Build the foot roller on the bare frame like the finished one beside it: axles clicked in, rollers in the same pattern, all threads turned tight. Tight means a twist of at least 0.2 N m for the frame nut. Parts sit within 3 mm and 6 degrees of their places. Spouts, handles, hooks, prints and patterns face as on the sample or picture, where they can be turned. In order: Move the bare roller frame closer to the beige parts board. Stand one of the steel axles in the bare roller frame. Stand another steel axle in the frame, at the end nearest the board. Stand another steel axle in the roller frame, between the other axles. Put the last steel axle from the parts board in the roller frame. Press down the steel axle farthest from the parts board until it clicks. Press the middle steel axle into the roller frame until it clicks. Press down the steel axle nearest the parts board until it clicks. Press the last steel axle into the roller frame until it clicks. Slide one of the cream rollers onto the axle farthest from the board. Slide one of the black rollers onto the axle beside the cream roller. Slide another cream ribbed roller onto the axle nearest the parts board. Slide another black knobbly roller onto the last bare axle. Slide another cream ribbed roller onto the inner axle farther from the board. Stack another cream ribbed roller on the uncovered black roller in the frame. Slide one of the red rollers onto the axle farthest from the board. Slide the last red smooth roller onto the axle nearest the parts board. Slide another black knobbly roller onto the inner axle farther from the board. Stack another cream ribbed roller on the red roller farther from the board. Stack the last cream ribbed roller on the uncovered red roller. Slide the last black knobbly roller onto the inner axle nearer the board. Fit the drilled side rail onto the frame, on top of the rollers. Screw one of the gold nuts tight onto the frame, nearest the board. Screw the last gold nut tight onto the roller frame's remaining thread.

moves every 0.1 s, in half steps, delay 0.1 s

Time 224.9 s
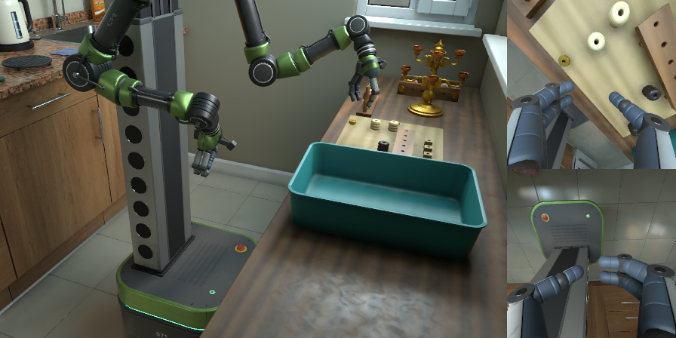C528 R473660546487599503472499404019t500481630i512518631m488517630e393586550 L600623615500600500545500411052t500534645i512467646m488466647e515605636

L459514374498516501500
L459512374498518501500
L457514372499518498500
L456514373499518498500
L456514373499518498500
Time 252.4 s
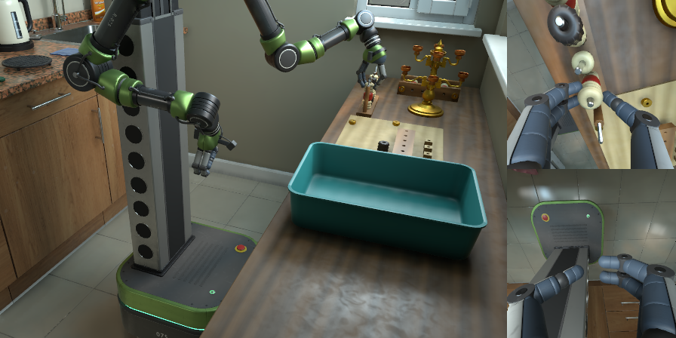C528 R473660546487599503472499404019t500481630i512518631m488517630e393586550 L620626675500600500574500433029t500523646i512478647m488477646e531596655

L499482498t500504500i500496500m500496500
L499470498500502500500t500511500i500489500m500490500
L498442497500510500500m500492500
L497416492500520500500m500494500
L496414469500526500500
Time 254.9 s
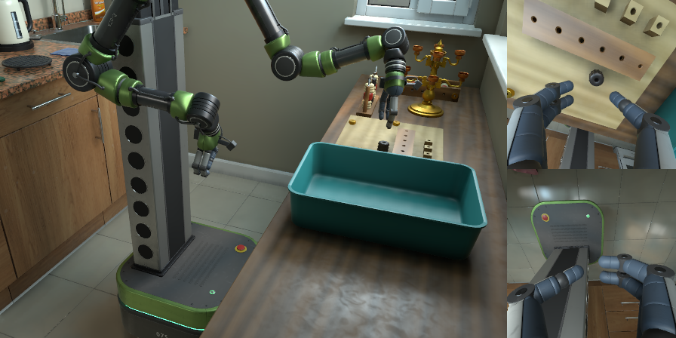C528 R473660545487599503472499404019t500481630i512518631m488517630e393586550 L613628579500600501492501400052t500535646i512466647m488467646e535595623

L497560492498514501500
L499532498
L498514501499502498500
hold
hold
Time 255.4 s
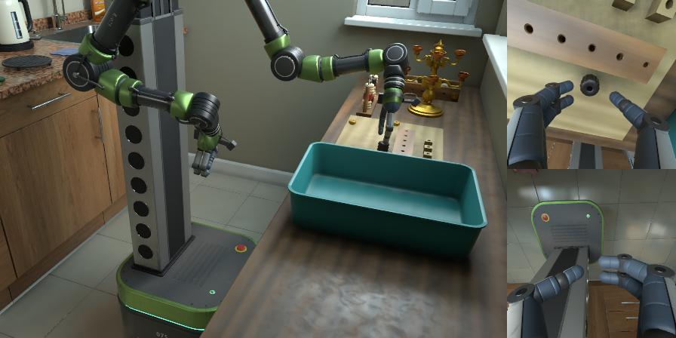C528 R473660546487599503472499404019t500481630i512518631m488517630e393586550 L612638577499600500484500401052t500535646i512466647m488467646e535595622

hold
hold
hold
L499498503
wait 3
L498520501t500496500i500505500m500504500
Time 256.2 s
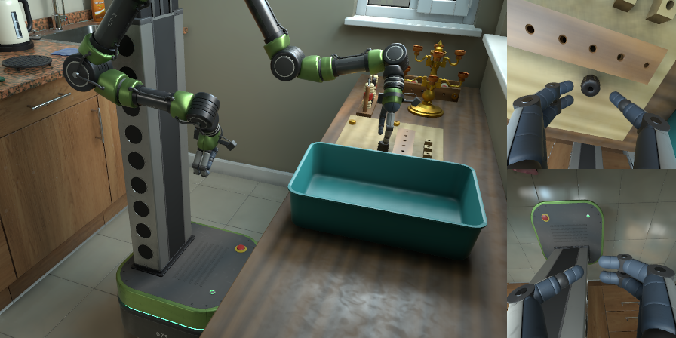C528 R473660546487599503472499404019t500481630i512518631m488517630e393586550 L613638577500600500484500401052t500535646i512466647m488467646e535595622

L498540501t500495500i500506500m500505500
L498550501t500495500
L498540501t500495500i500506499m500505500
L498522501t500495500i500506499m500505500
Lt500495500i500506500m500505500
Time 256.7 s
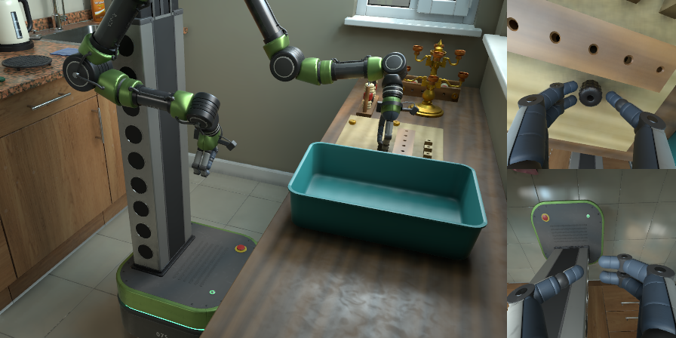C528 R473660546487599503472499404019t500481630i512518631m488517630e393586550 L613645577499600500484500401040t500529646i512473647m488472646e534595622

Lt500495500i500505500m500505500
Lt500495500i500505500m500505500
Lt500495500i500505500m500505500
Lt500500499i500501500m500505500
L500490500t500496498i500503499m500502499
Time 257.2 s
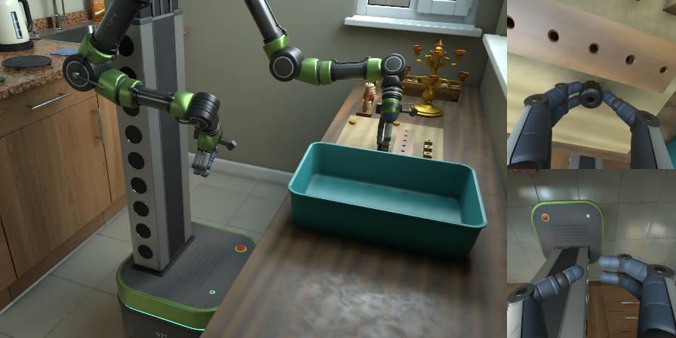C528 R473660546487599503472499404019t500481630i512518631m488517630e393586550 L613646577500600500484500401029t500524646i512478647m488478647e534595622

L499482503500494500500t500491497i500506498m500505498
L501466516500484500500t500487496i500509497m500507497
L500456536500472500500
L502446568500466500500m500508498
L506440595500464500500i500509497
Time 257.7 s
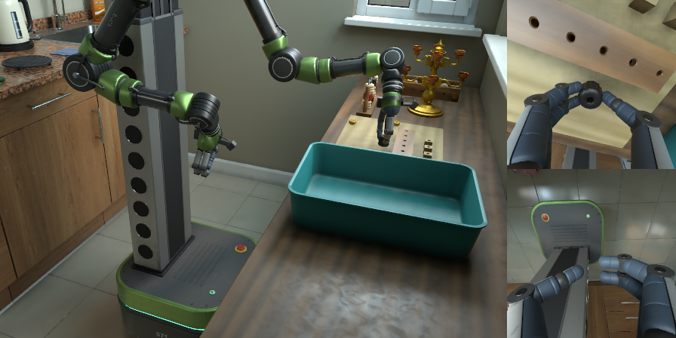C528 R473660546487599503472499404019t500481630i512518631m488517630e393586550 L613641581500600500494500400027t500522645i512479647m488479646e533596623

L509440614500466500500i500510497
L509442621500470500500t500488497m500509498
L509446624502474499500t500488496m500509497
L510446626502476499500
L508450627503478501500
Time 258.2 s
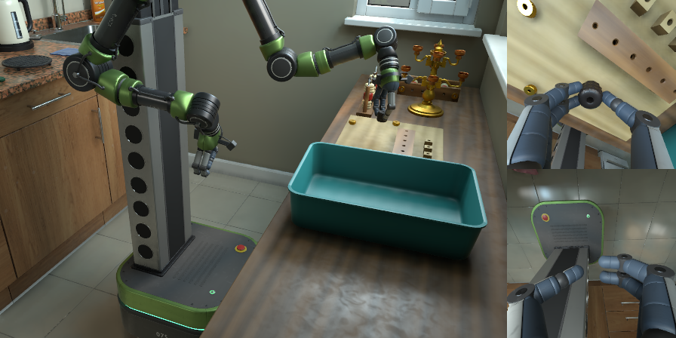C528 R473660546487599503472499404019t500481630i512518631m488517630e393586550 L616628605500600499517499401026t500522645i512479647m488479646e531598631

L508450627501480502500
L508452627501482502500
L511452628500482500500
L509454629500482500500
L509456629502482499500
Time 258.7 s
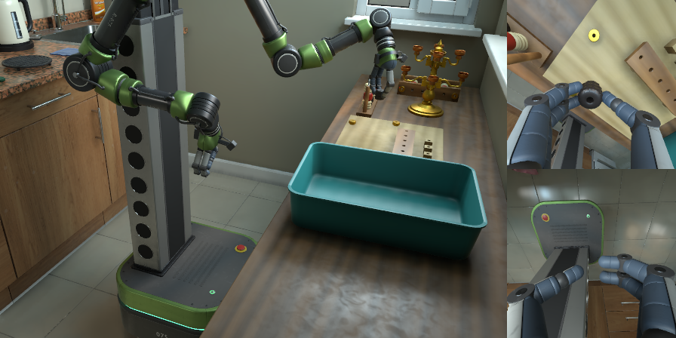C528 R473660546487599503472499404019t500481630i512518631m488517630e393586550 L619618632500600499531499405026t500522645i512479647m488479646e534597641

L509456629503480501500
L509460629503478501500
L508462630500474500500
L508468630500472500500
L509476631500468500500
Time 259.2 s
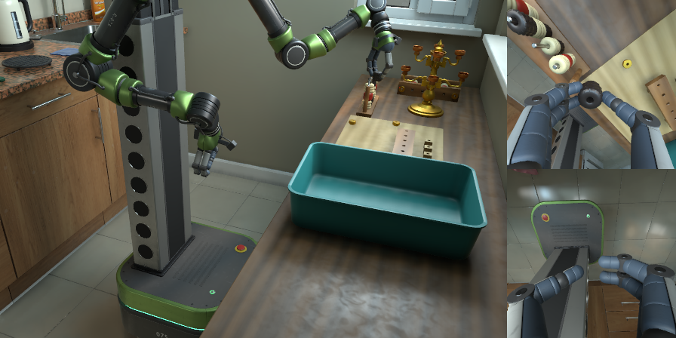C528 R473660546487599503472499404019t500481630i512518631m488517630e393586550 L621610660500600499546500411026t500522645i512479647m488479646e539593652

L508486627502464499500
L508506608502460499500
L504520582502460499500
L502528549502466499500t500489497i500511496
L498524523502476499500
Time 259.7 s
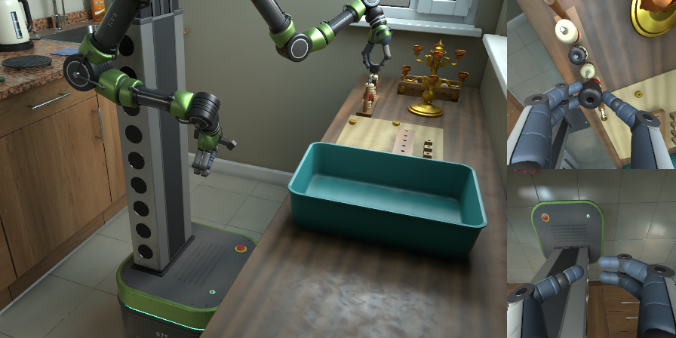C528 R473660546487599503472499404019t500481630i512518631m488517630e393586550 L624610684500600499568500427026t500522645i512479647m488479646e541589662

L497516507502486499500
hold
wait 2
L499496498
hold
hold
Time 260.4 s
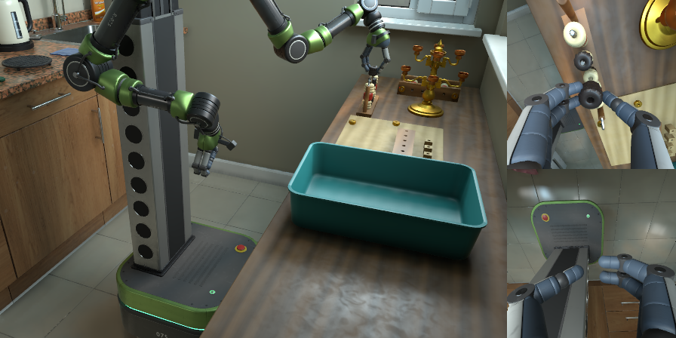C528 R473660546487599503472499404019t500481630i512518631m488517630e393586550 L624613686500600500574500433026t500522645i512479646m488479646e539590662

L498496497
hold
L498496497
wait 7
L496498498
hold
hold
L497498499
hold
hold
L496502501
L496510501
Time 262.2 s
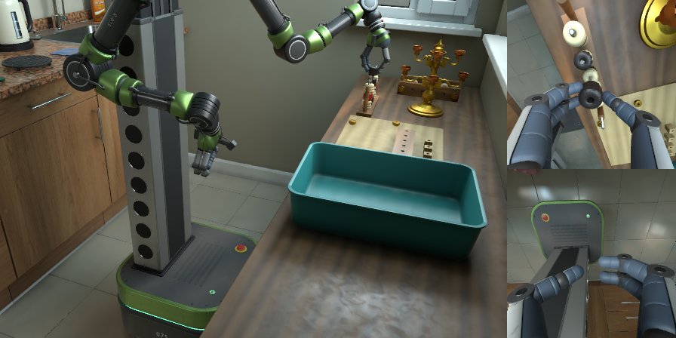C528 R473660546487599503472499404019t500481630i512518631m488517630e393586550 L624613685500600500574500433026t500522645i512479646m488479646e539590662

L496520501
L496528501
L497542499
L497554499
L497554499
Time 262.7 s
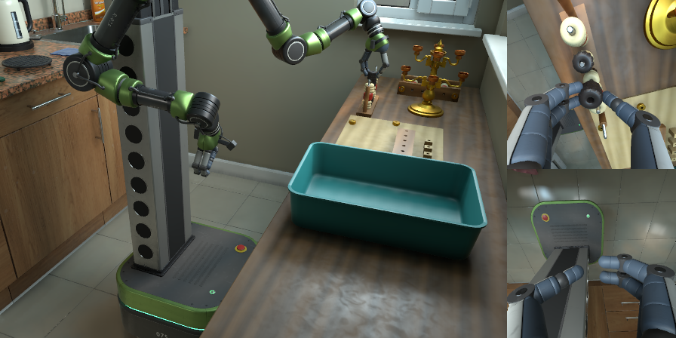C528 R473660546487599503472499404019t500481630i512518631m488517630e393586550 L624619686500600500574500433026t500522645i512479646m488479646e538591661

L497546499
L497526499
hold
hold
hold
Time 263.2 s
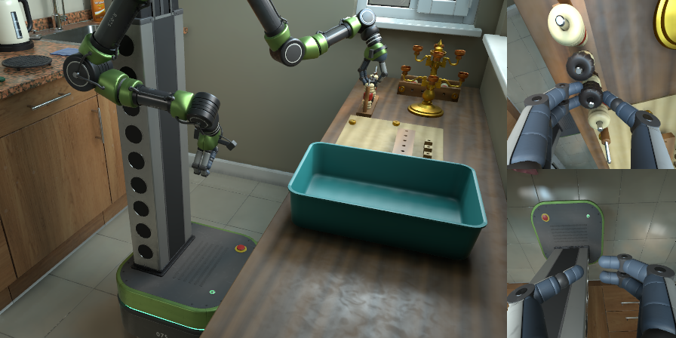C528 R473660546487599503472499404019t500481630i512518631m488517630e393586550 L624627686500600500574500433026t500523645i512479646m488479646e535593660

Lt500491498i500508498m500507498
Lt500497499i500503499m500502499
Lt500501500i500499500m500499500
Lt500502500i500498500m500498500
Lt500503500i500497500m500497500
Lt500504500i500496500m500496500
Lt500505500i500494500m500494500
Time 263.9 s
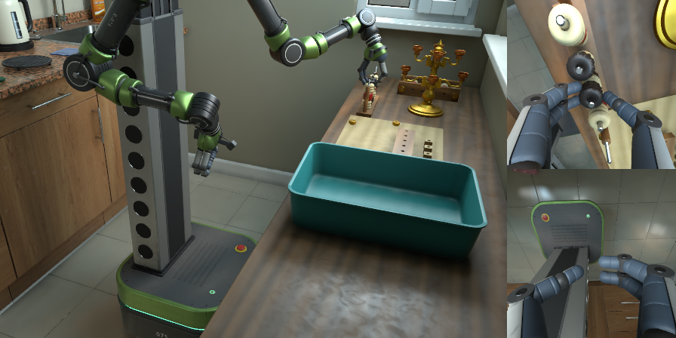C528 R473660546487599503472499404019t500481630i512518631m488517630e393586550 L623627686500600500574500433032t500525646i512477646m488477646e535593660

Lt500503500
Lt500502500
hold
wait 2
L499484498t500508500i500491500m500491500
L497468495500498500500t500515500i500485500m500485500
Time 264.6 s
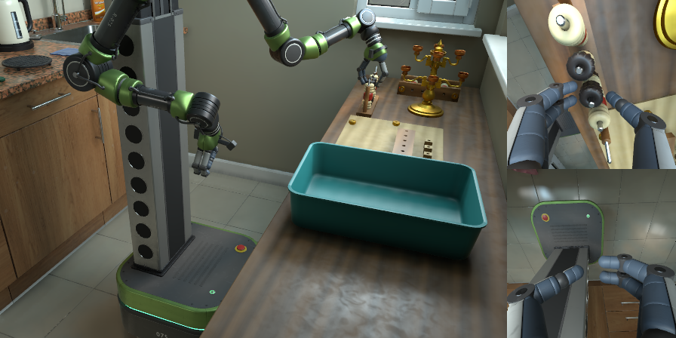C528 R473660546487599503472499404019t500481630i512518631m488517630e393586550 L623627686500600500574500433042t500530646i512471646m488471646e535593660

L494452480500494500500
L488448457500488500500
L480466424500484500500
L473488395500482500500
L468508377500482500500
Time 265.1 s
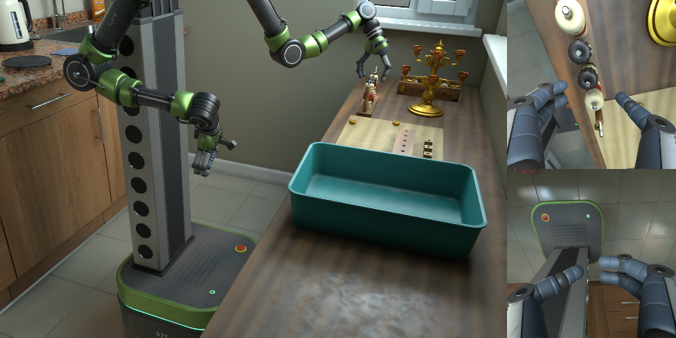C528 R473660546487599503472499404019t500481630i512518631m488517630e393586550 L622619680500600500578500437071t500545646i512457646m488457646e535594658

L466514371500482500500
L466518371500484500500
L466518371498484501500
L466522371498486501500
L469524371498486501500
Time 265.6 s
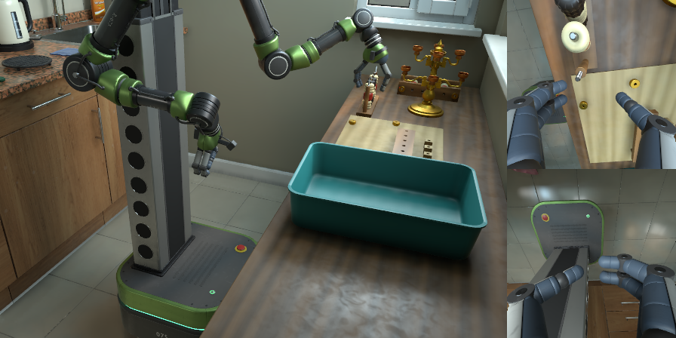C528 R473660546487599503472499404019t500481630i512518631m488517630e393586550 L615622653500600500585500448071t500545646i512457646m488457646e523601645

L473530374500484500500
L479534379500482500500
L491538400500480500500
L500542425499482498500
L508542451499486498500
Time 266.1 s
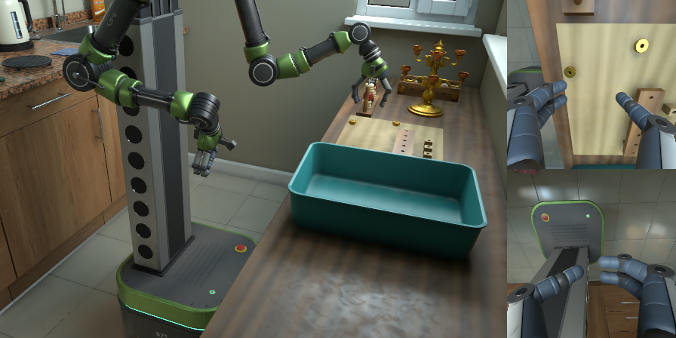C528 R472660546487599503472499404019t500481630i512518631m488517630e393586550 L610629627500600500591501459071t500545646i512457646m488457646e514605637

L509536467499490498500
L508524483
hold
hold
hold
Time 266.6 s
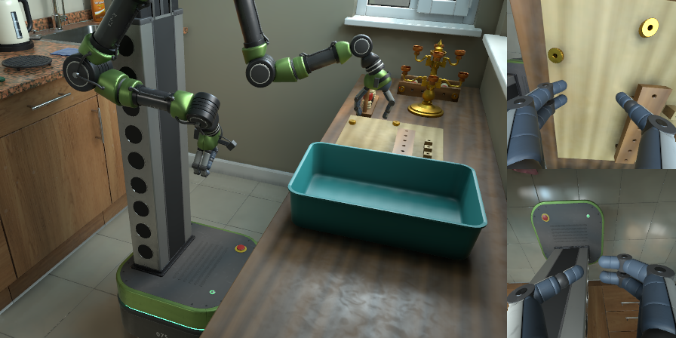C528 R473660546487599503472499404019t500481630i512518631m488517630e393586550 L611636620500600500594500466071t500545646i512457646m488457646e513605635

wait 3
L500498500
hold
hold
L498500501 B503497500
B510490500
B521479500
B532469500
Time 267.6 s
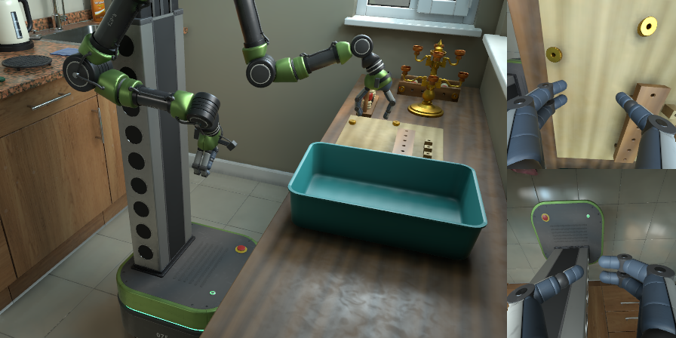C528 R473659544488599503472499404019t500481630i512518631m488517630e394586548 L612635619500600499594499466071t500545646i512457646m488457646e514605633

B540461500
L504500492501500502500 B544457500
L503500498 B543457500
L499498503 B539461500
B532469500
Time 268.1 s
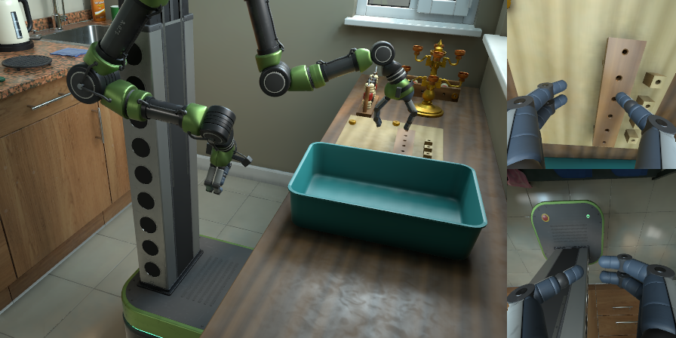C528 R485660519487599503472500404019t500481630i512518631m488517630e406586524 L624636593500600500594500466071t500545646i512457646m488457646e526605608

B522479500
B510490500
hold
hold
hold
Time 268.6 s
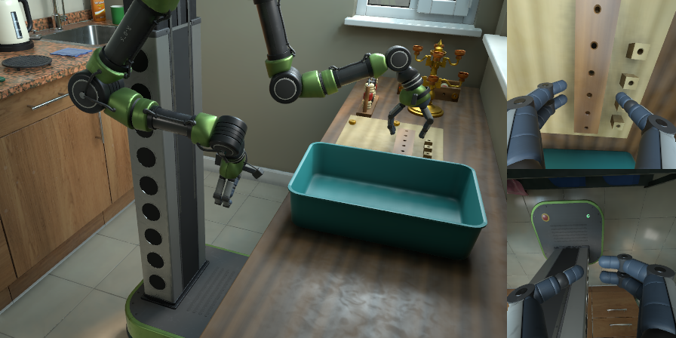C528 R491660506487599503472500404019t500481630i512518631m488517630e412586511 L630636581500600500594500466071t500545646i512457646m488457646e531605596

hold
hold
hold
hold
hold
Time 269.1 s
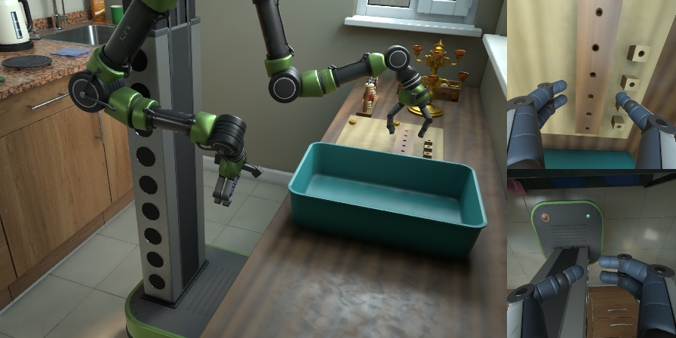C528 R491660507487599503472499404019t500481630i512518631m488517630e412586511 L630636581500600500594500466071t500545646i512457646m488457646e532605596

L498506501
L497512499
L497518499
L499518498502500499500
L499512498
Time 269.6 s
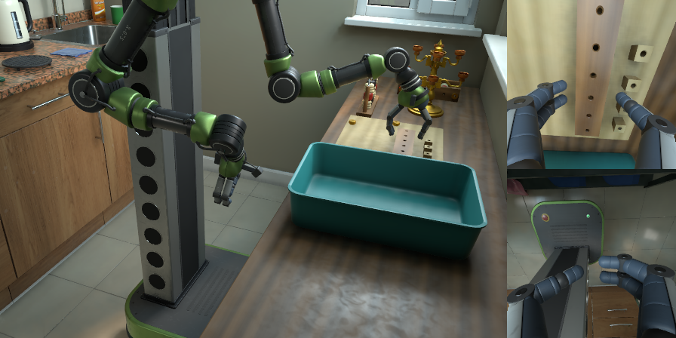C528 R491660507487599503472499404019t500481630i512518631m488517630e412586511 L630637581500600500594500466071t500545646i512457646m488457646e531605596

hold
L497500499
hold
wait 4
L500504500
L502512499
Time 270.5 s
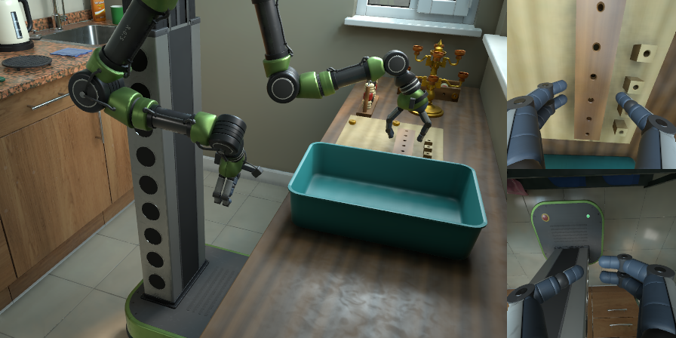C528 R491660507487599503472499404019t500481630i512518631m488517630e412586511 L630639581500600500594500466071t500545646i512457646m488457646e530605596

L502524499
L501532497
L499534498
L497528499497500499500
L498518501
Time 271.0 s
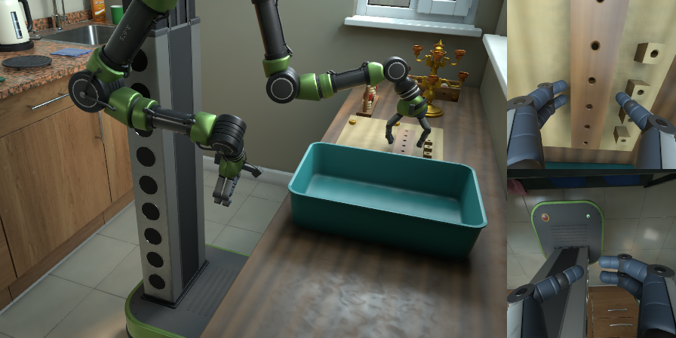C528 R491660507487599503472499404019t500481630i512518631m488517630e412586511 L630645581500600500594500466071t500545646i512457646m488457646e530605596

hold
L498500501
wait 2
Lt500495500i500505500m500505500
hold
Lt500495500i500505500m500505500
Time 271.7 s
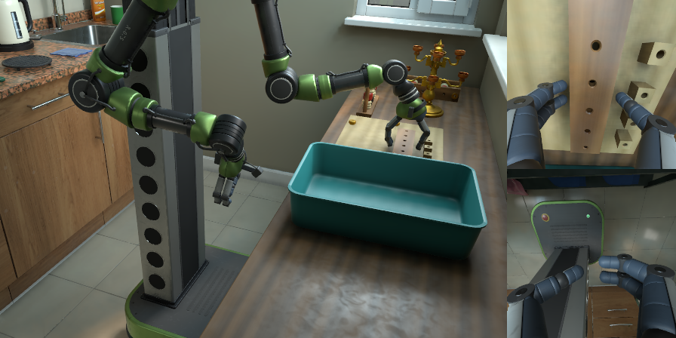C528 R491660507487599503472499404019t500481630i512518631m488517630e412586511 L630646581500600499594500466070t500544646i512457646m488457646e529606596

Lt500495500i500505500m500505500
Lt500495500i500505500m500505500
Lt500495500i500505500m500505500
Lt500495500i500505500m500505500
Lt500493499
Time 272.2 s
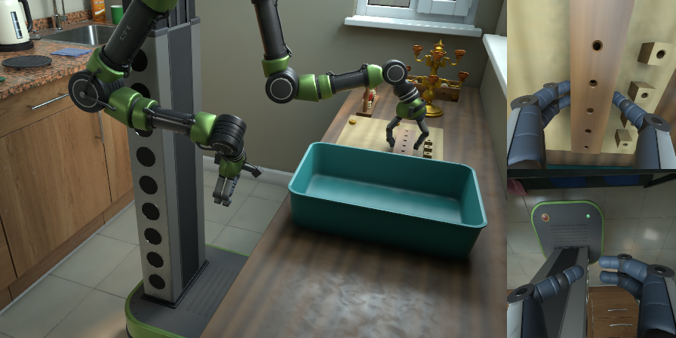C528 R491660507487599503472499404019t500481630i512518631m488517630e412586511 L630646581500600499594500466055t500537646i512465647m488465646e529606596

Lt500479494i500515497m500515497
Lt500466488i500526493m500525494
Lt500464486i500529492m500529492
Lt500465486i500531491m500531491
hold
Lt500466487
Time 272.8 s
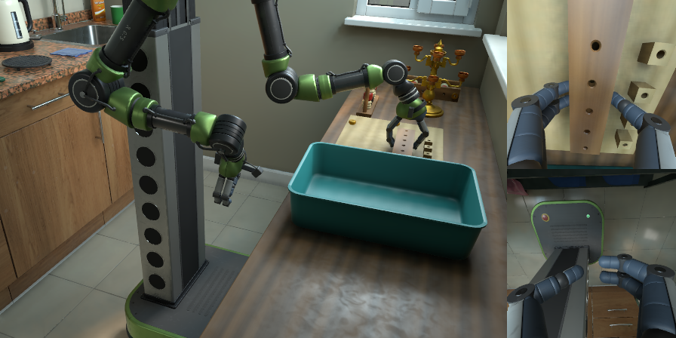C528 R491660507487599503472499404019t500481630i512518631m488517630e412586511 L630646581500600499594500466052t500533644i512465647m488465646e529606596

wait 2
L500484500
L498464501
L497430507
L492404517
L487386538
L479386558
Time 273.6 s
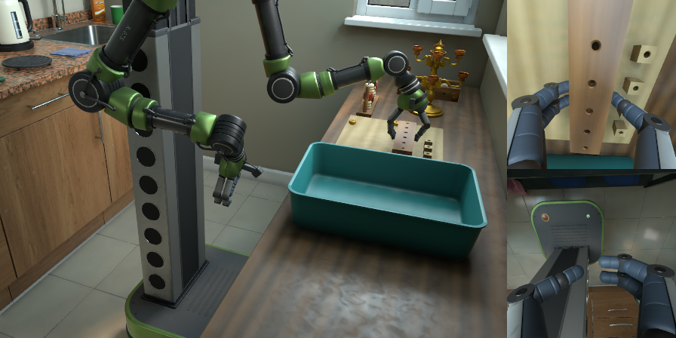C528 R491660507487599503472499404019t500481630i512518631m488517630e412586511 L630637582500600499594500466052t500533644i512465647m488465646e531605596

L468400582
L462420598
L458442613
L456460621
L455474627
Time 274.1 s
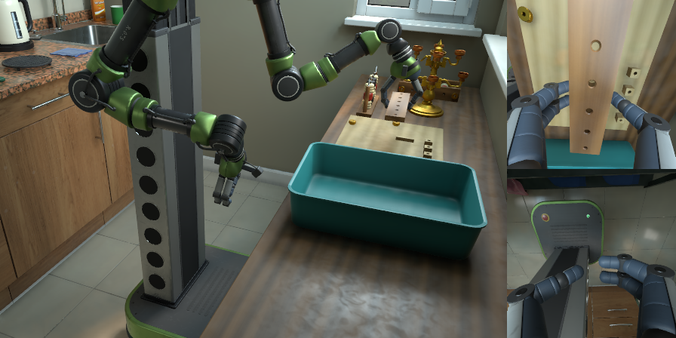C528 R491660507487599503472499404019t500481630i512518631m488517630e412586511 L624618599501600499594499466052t500533644i512465647m488465646e533605600

L456482628
L464486630
L473488632
L485488633
L495488633
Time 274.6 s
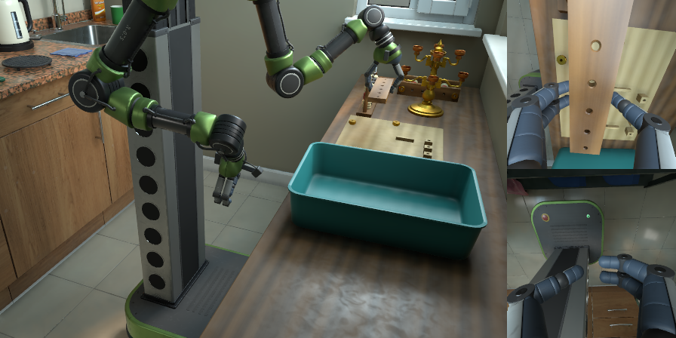C528 R491660507488599503472499404019t500481630i512518631m488517630e412586511 L617614626500600499594499466052t500533644i512465647m488465646e532604607

L511488632
L526486629
L543484625
L556484619
L567486614
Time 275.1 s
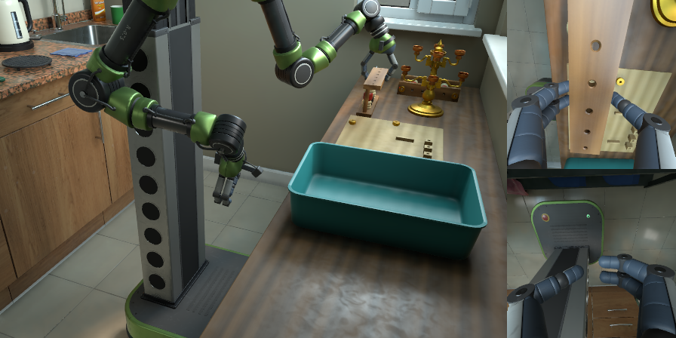C528 R491660507488599503472499404019t500481630i512518631m488517630e412586511 L620612655500600499594500466051t500533644i512465647m488465646e542599620

L574488610
L574492607
L570496597
L554502577
L536506550
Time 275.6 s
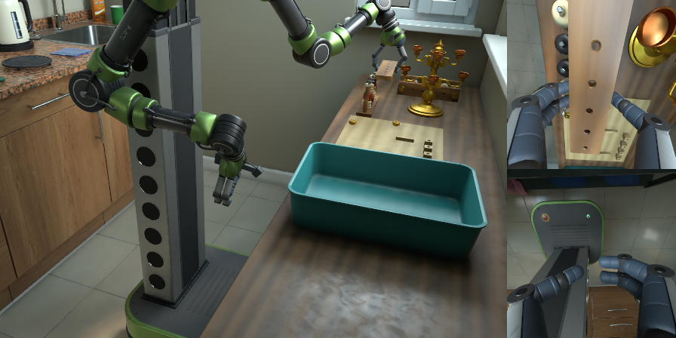C528 R491660507488599503472499404019t500481630i512518631m488517630e412586511 L636610678499600498594500466051t500533644i512465647m488465646e556586636

L518506524
hold
hold
L499496498
L499496498502498499500
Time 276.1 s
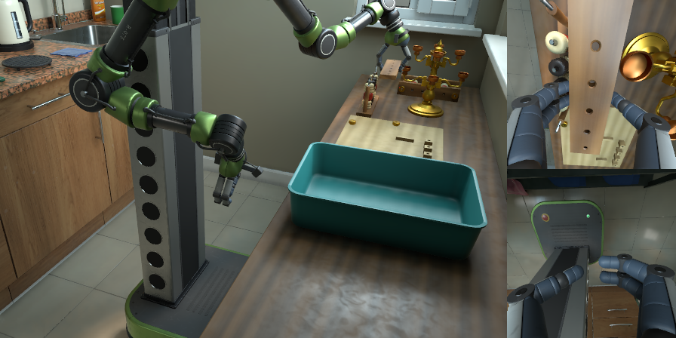C528 R491660507487599503472499404019t500481630i512518631m488517630e412586511 L641612685500600499594500466051t500533644i512465647m488465646e560580640

hold
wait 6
L496496498
hold
hold
Lt500467488i500531490
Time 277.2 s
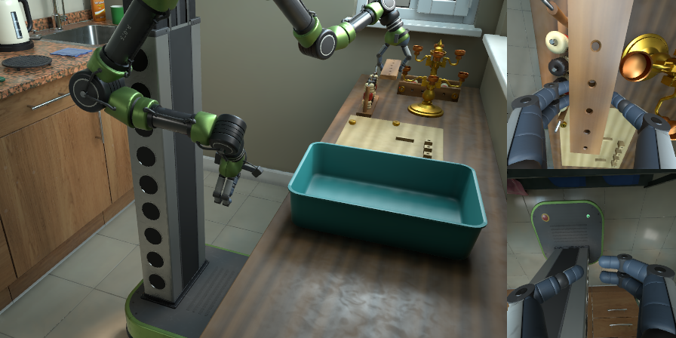C528 R491660507487599503472499404019t500481630i512518631m488517630e412586511 L641611685500600500594500467051t500533644i512465647m488465646e560581640

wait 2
L487496502500502500500
L473496506
L446498517501504502500
L426498523499506503500
L423500525499506503500
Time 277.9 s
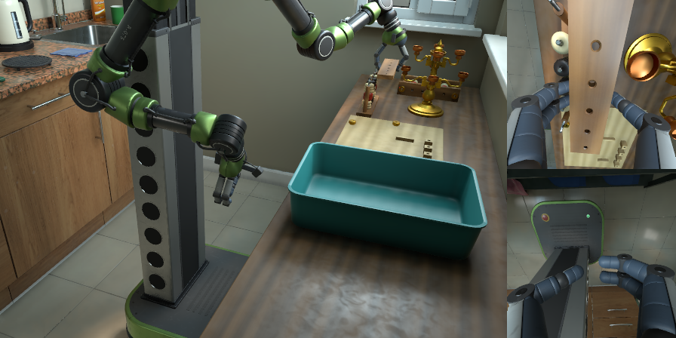C528 R491660507487599503472499404019t500481630i512518631m488517630e412586511 L638611686500600500594500466051t500533644i512465646m488465646e558582640

L432500521499504503500
L456506513
L477510506
L493508500
hold
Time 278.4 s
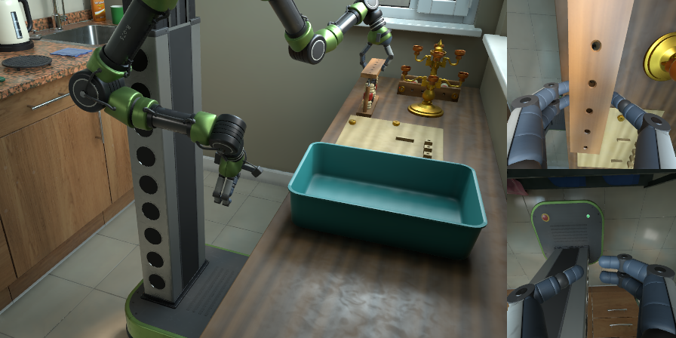C528 R491660507487599503472499404019t500481630i512518631m488517630e412586511 L625613691499600500593501463051t500533644i512465646m488465646e552586641

hold
hold
L499498498
L499502498
L499506498
L497508499
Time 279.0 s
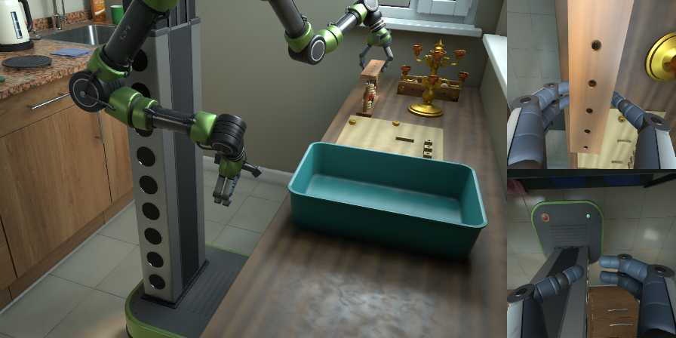C528 R491660507487599503472499404019t500481630i512518631m488517630e412586511 L626614691498600500593501463051t500533644i512465646m488465646e552586641

L497510499
L497512499
L499516498
L499520498
L500498500500500500500
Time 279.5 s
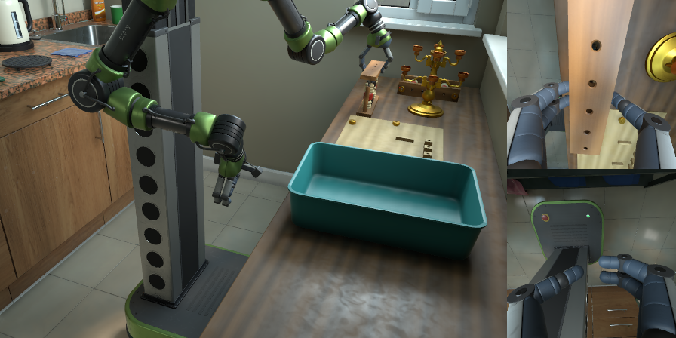C528 R491660507488599503472499404019t500481630i512518631m488517630e412586511 L626615691499600500593501463051t500533644i512465646m488465646e551586640

L499498498
hold
hold
hold
hold
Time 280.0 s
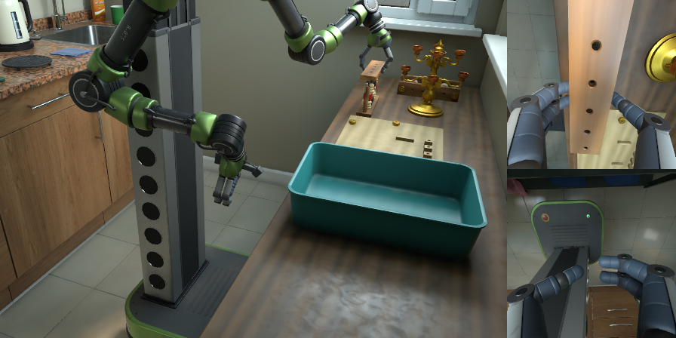C528 R491660507487599503472499404019t500481630i512518631m488517630e412586511 L626615691499600500593501463051t500533644i512465646m488465646e551586640

hold
L499496498
L499494498
L498492497500498500500
L498492497500494500500
L498496497
L498504497500496500500
